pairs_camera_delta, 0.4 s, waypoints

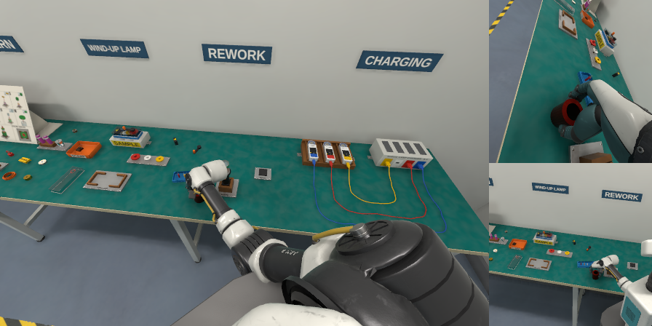R -197 130 858, 0 67 74, -85 -39 36, 43, tips 15 17 124, 24 76 125, 6 75 125, -9 40 61, -21 40 55. Base. Head -34 47. Camera 758, 0 -67 -74

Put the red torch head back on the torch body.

position x=+3 y=-21 z=-21 rotation rx=-0.1 ry=+0.3 rz=+0.4 grip=-15 thumb thumb_x=+1 thumb_y=+22 thumb_z=-5 index index_x=-1 index_y=-12 index_z=-2 middle middle_x=+0 middle_y=-12 middle_z=-3 ring ring_x=+0 ring_y=+1 ring_z=-4 little little_x=+0 little_y=+1 little_z=-3 | base forward=+0 left=+0 turn_left=+0.0
